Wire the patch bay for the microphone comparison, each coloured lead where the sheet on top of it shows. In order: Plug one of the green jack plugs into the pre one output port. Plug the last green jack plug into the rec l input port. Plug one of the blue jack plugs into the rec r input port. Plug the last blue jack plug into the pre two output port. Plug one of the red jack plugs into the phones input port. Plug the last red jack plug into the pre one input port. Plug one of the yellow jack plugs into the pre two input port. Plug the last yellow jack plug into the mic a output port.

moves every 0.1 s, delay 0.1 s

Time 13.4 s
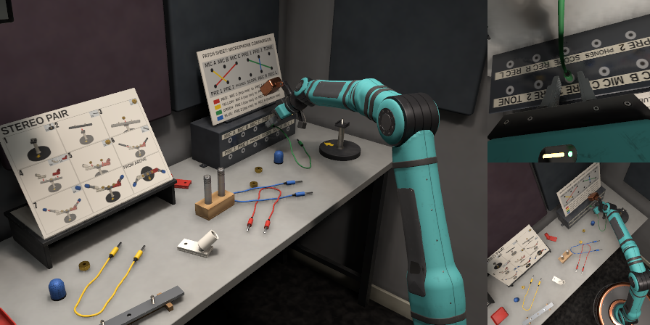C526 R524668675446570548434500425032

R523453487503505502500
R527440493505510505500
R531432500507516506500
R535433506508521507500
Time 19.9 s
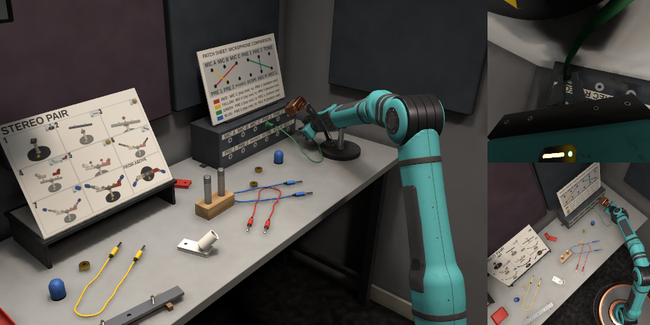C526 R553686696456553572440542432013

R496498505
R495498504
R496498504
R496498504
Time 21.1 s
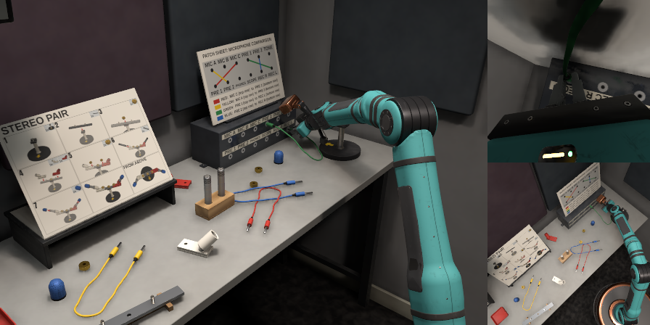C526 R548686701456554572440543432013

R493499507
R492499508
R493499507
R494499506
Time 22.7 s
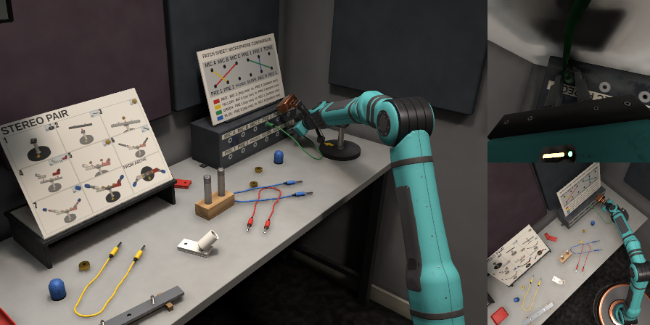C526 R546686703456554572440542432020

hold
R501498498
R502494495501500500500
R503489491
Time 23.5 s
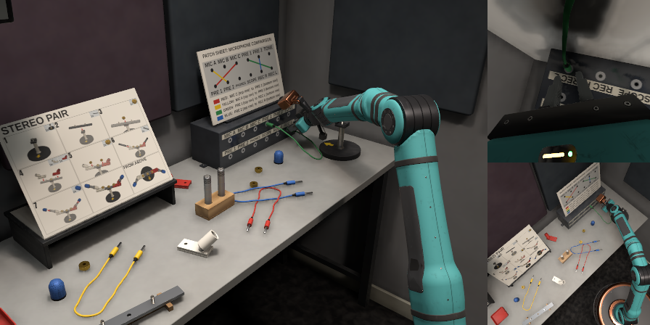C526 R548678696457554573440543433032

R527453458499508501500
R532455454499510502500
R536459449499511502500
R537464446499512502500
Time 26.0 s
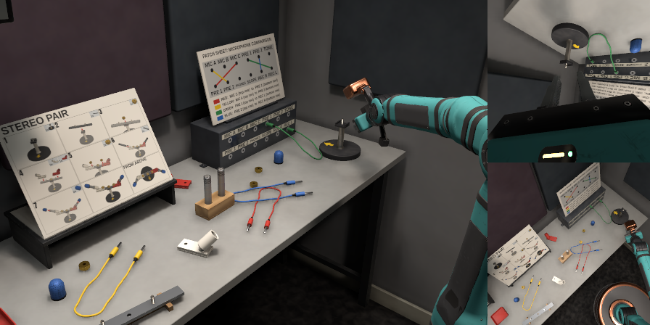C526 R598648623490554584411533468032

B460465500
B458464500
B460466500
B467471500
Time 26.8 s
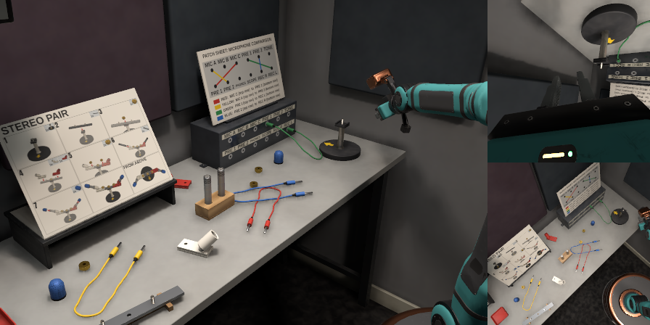C526 R621648647490554583411533468032

hold
hold
hold
hold
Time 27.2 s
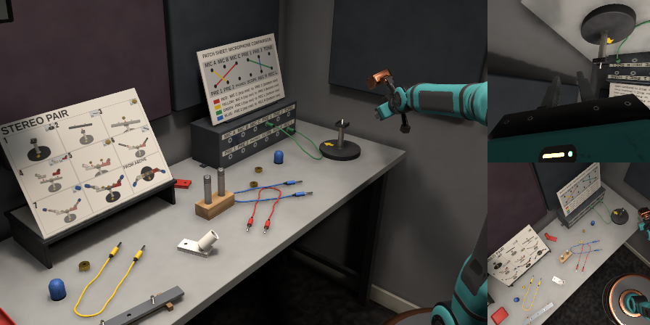C526 R621648647490554584411533468032

R498494498500501500500
R495489496500503501500
R488478493500506501500
R482467490499509502500
R474453487499513503500
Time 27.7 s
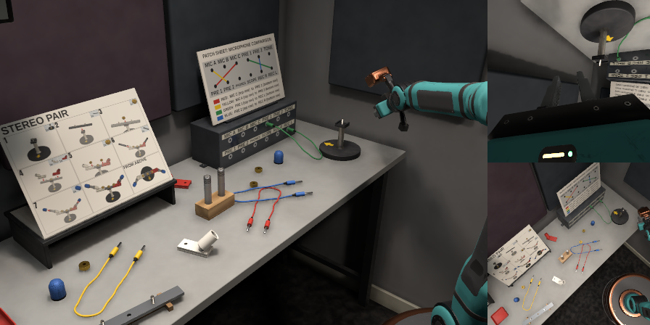C526 R618645646493554584410532472032

R469443485500517504500
R464436482500519504500
R460435480500521504500
R456438478500523505500
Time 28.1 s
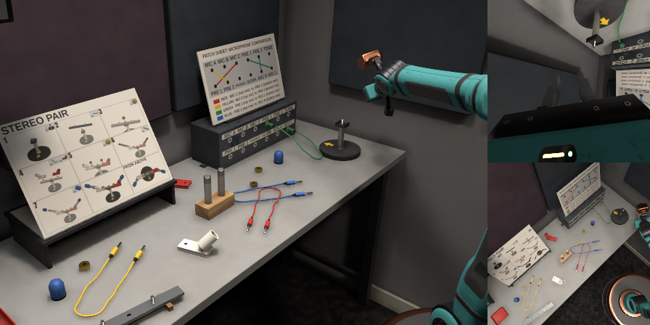C526 R607627641506555583405528489032

R451444476501525506500
R446452473501527506500
R441461470502530506500
R437475468502532507500
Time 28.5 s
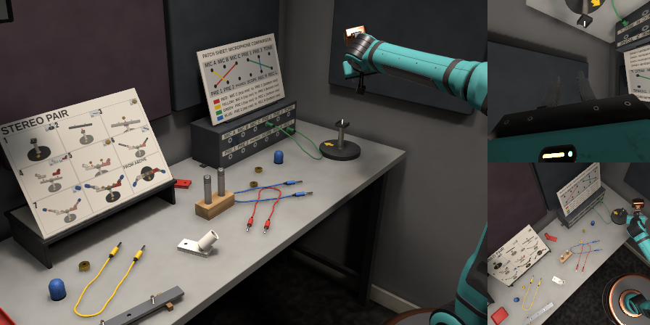C526 R591609633526556579404522516032

R434488466503533507500
R434505466503532506500
R437519467503531505500
R443534470502528505500
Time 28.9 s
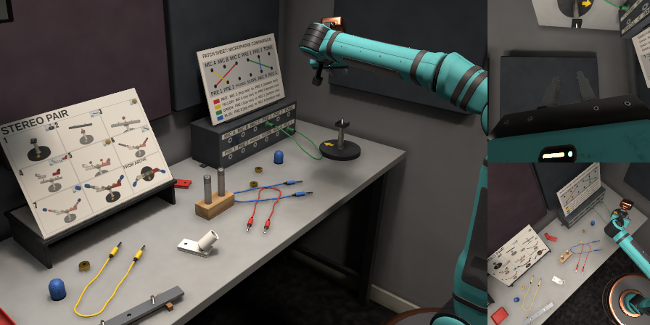C526 R569605621548557567415513551032

R450546473502525505500
R458555477501521504500
R465561481500518504500
R471565484500515503500
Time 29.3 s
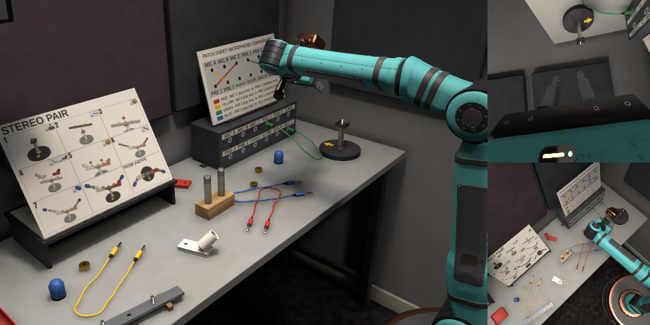C526 R553620613562558553432507573032

R475568486500513503500
R477568487500512503500
R478567487500512503500
R477567487500511504500
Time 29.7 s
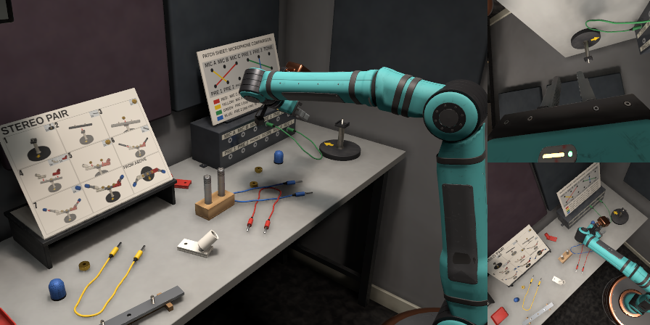C526 R544642608567559544443504582032

R477566487500511503500
R477565488500511503500
R479565488500511503500
R486560491501509503500
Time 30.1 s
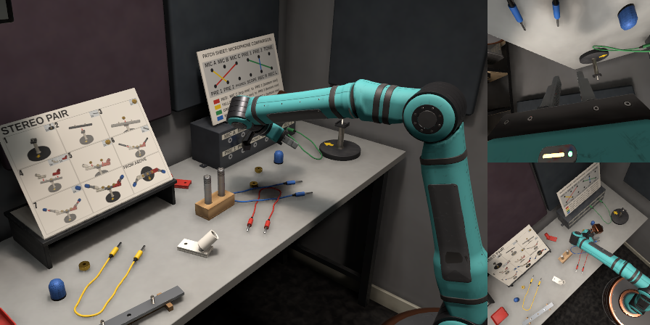C526 R536664604571561535454502589032

R493553494501507502500
R500539497
R503526499500502501500
R504513500
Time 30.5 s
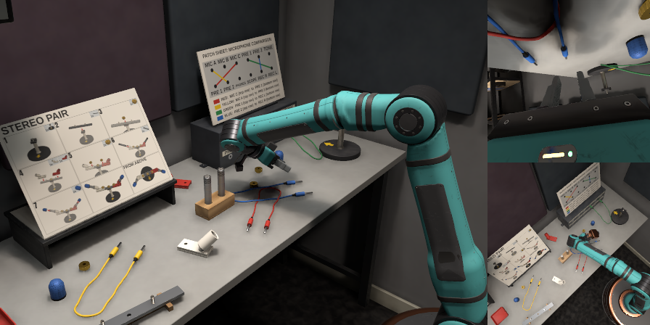C526 R533681602572562531461500592032

hold
hold
hold
R501499499
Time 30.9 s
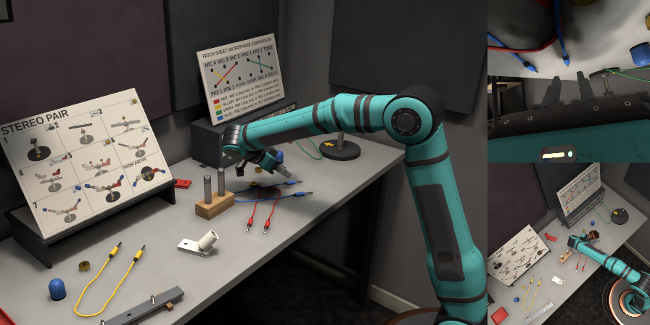C526 R534684602572563530461500592032

hold
R502500500500501500503
R503503500500501501500
R505509502
R508515503499502502500
R509519504
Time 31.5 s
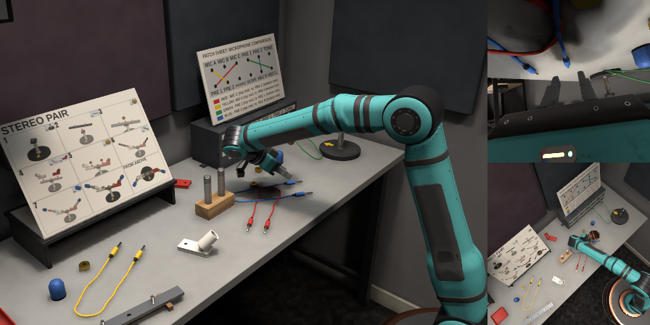C526 R535687603572564529462500593035

R509521503
R508518502
R506514501
R504508500
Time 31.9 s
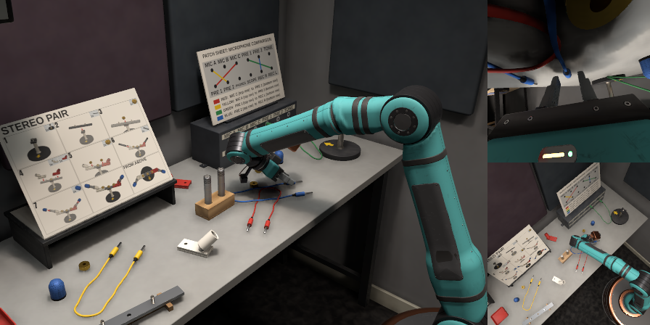C526 R538693604571564528464500593035

hold
hold
R501499500
R501499500500501500465
hold
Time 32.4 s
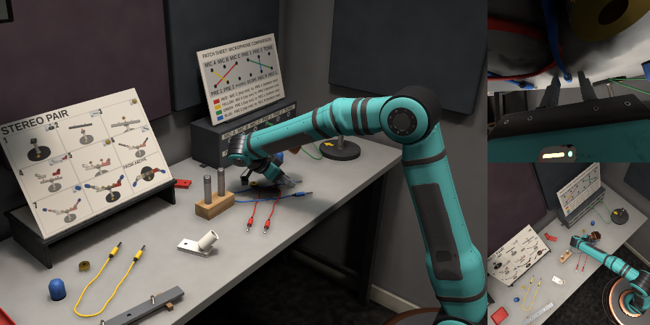C526 R538695604571564528464500593035

hold
hold
hold
hold
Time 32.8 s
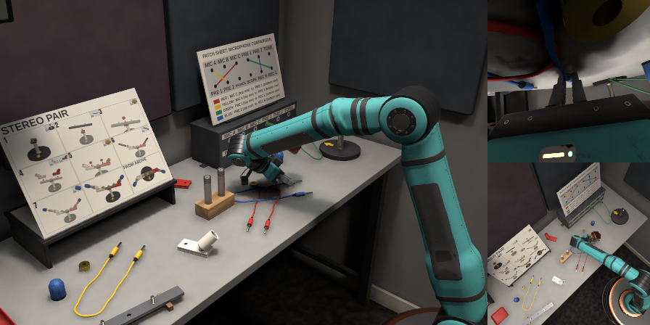C526 R538695605572564527464500593013

hold
R501493499
R501486499500499500500
R498472500500497500500
R494459500501493500500
R486445498501487499500
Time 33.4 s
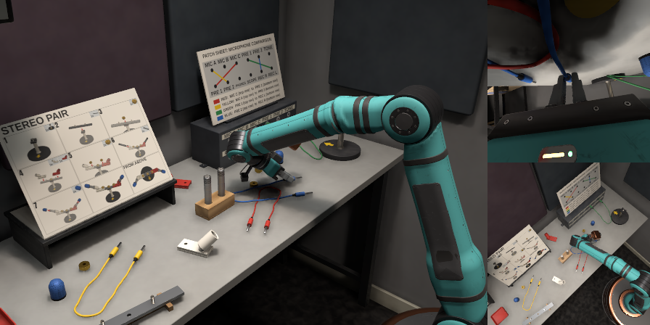C526 R537688605571564529462500592013

R477436494502481498500
R468431489502477498500
R462430485502475498500
R460429485502474497500
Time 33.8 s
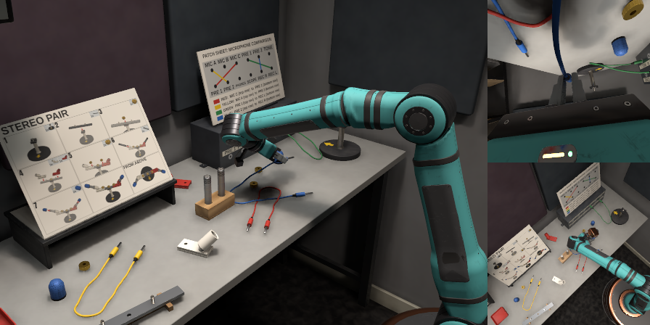C526 R528666602563562546441500581013

R459429486503474497500
R460428490503473498500
R461428492503473499500
R463427494503473499500
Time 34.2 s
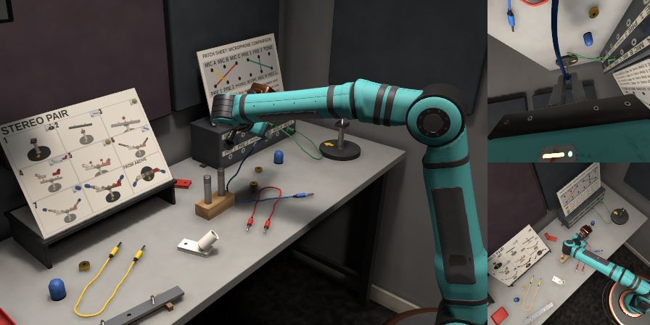C526 R514643598548559565420501559013

R465427494502473500500
R468427495502473500500
R472427495501473501500
R481427497501472501500
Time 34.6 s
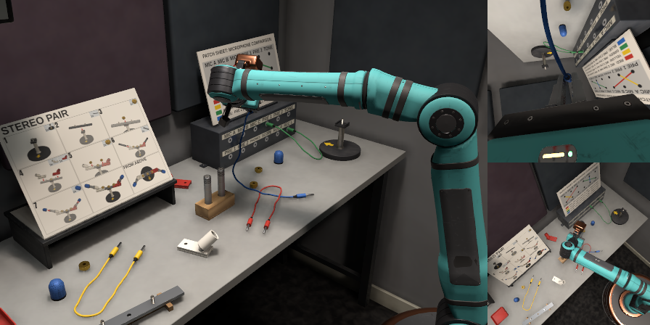C526 R503620596527558577405501533013

R491426499501472501500
R503427501501472501500
R513427501500473501500
R525429502500473501500
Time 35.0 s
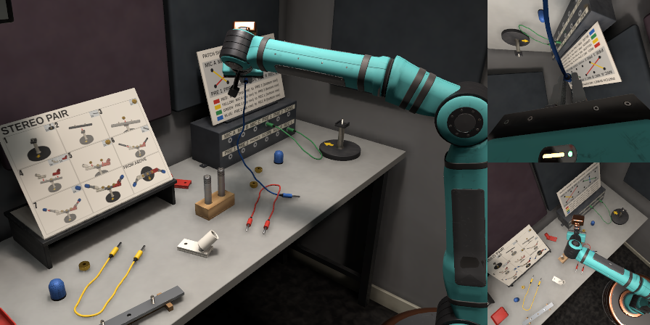C526 R501596596502558582400501502013

R535431502500474501500
R546438505501477501500
R551444507501480501500
R543448505501485501500
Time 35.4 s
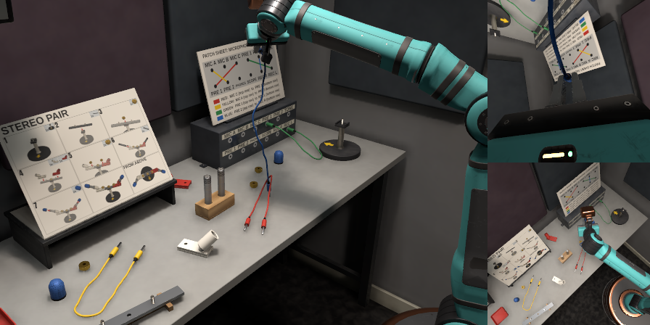C526 R514575598479558579403500475013

R529451500500489501500
R514460497500493501500
R506471497
R503483498
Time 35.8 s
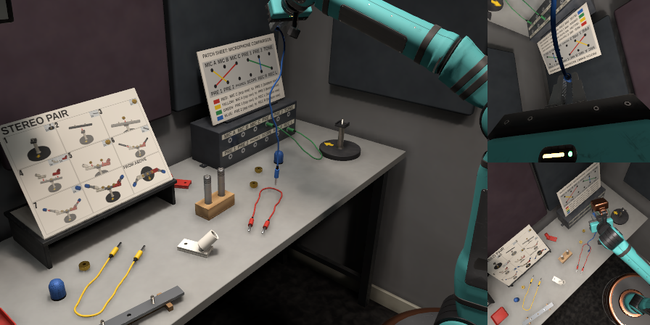C526 R521562598471558576406499465013

hold
hold
hold
hold
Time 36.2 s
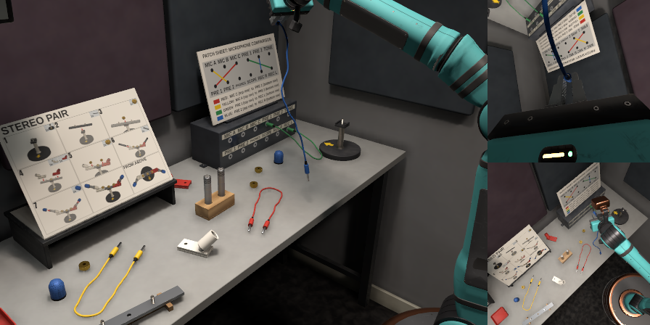C526 R521560598471557576407499465013

hold
R502499499
hold
hold
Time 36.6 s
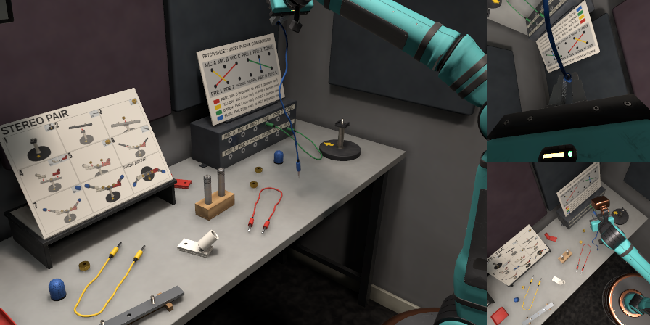C526 R521560598471557576406499465013

R502498498
hold
hold
hold
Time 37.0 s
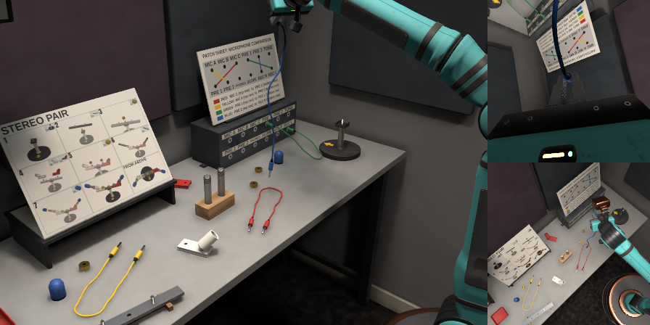C526 R521560598471557576406499465013

hold
hold
hold
hold
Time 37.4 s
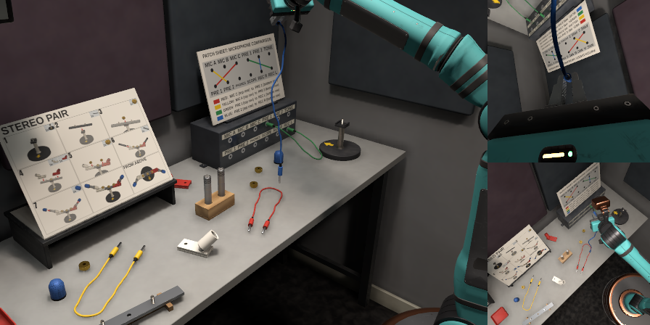C526 R521560598471557576406499465013

hold
hold
hold
hold
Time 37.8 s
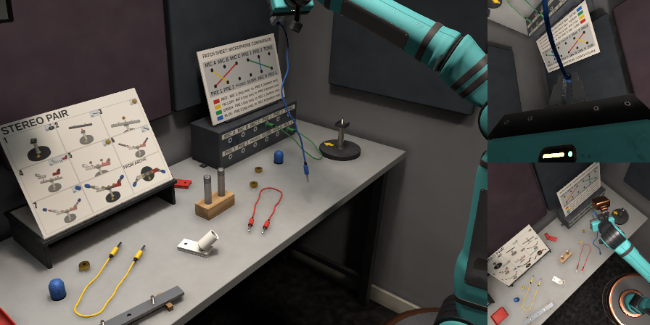C526 R521560598471557576406499465013

hold
hold
hold
hold
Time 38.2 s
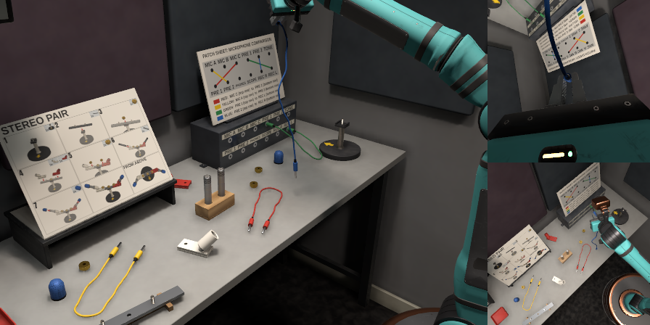C526 R521560598471557576406499465013

hold
hold
hold
hold
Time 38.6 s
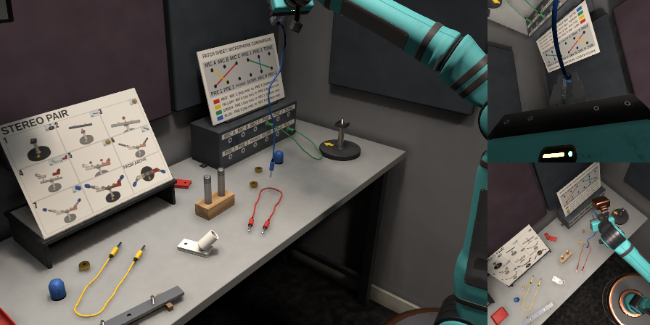C526 R521560598471557576406499465013

hold
hold
hold
hold
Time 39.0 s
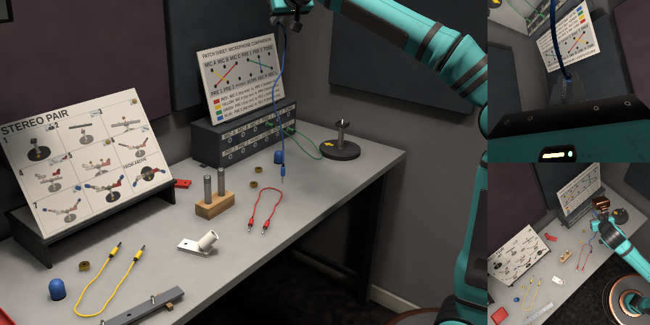C526 R521560598471557576406499465013

hold
hold
hold
hold
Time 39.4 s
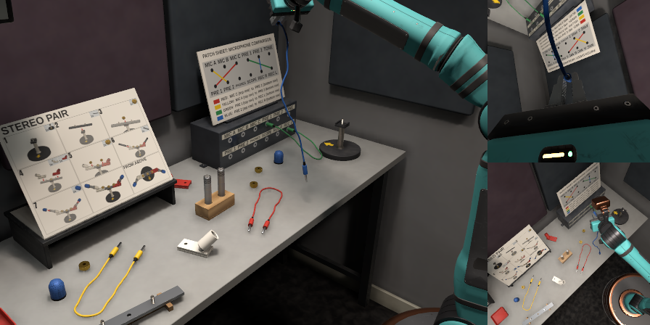C526 R521560598471557576406499465013

R501499499500499500500
R500499498500497500500
R499498498500494500500
R498498497500492500500
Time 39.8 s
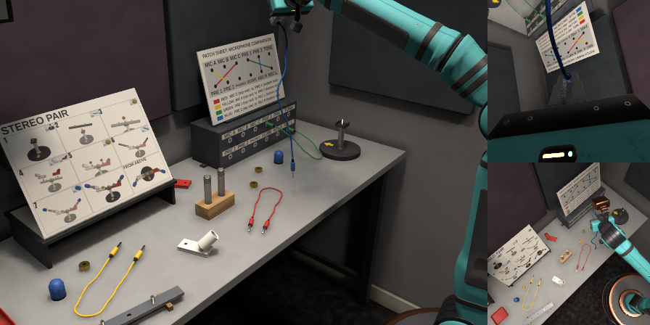C526 R521560598469558576408500462013

R497498496500489500500
R496498495500488500500
R496498494500486500500
R496498493500485500500
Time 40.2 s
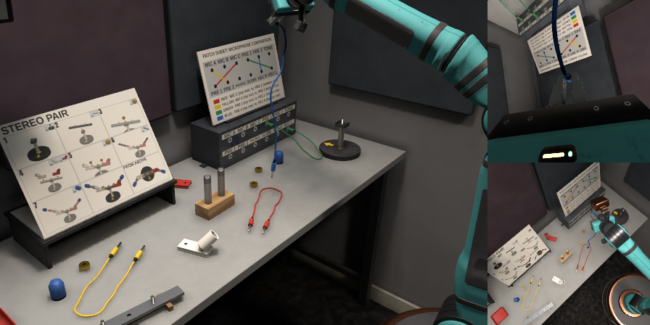C526 R519560597459558571413500450013

R495498492500483501500
R495498491500481501500
R494498489500478501500
R495499488500476500500
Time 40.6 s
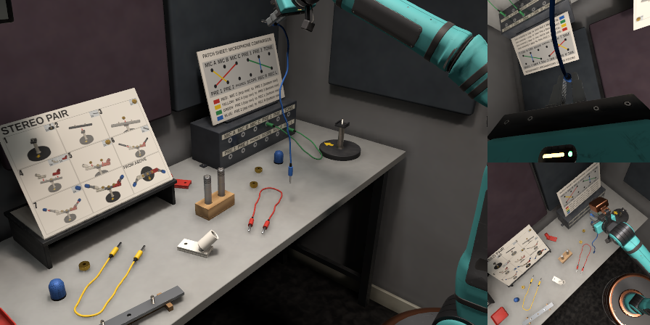C526 R517560594445558561425500433013

R495498486500475500500
R497498485500475500500
R498498484499475500500
R499498484499475500500
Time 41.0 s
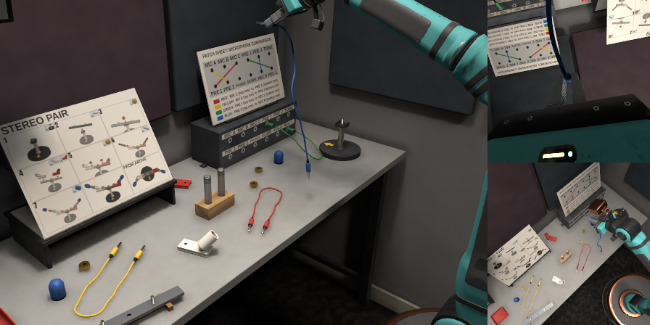C526 R515560590431558543447500415013

R500498483500475500500
R502498483500475501500
R504498482500475501500
R505498482499475500500
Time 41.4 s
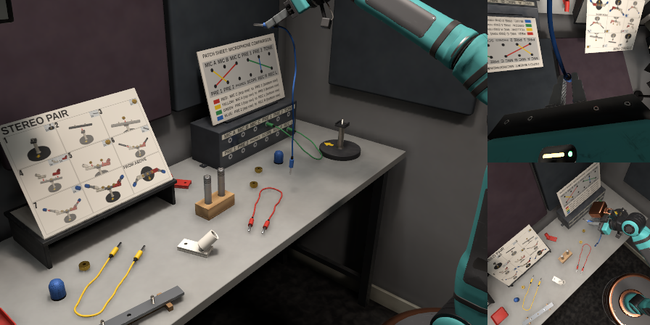C526 R515560585421558522473500404013

R506498482499475500500
R507499482499475499500
R509499483500475500500
R510499483500475500500
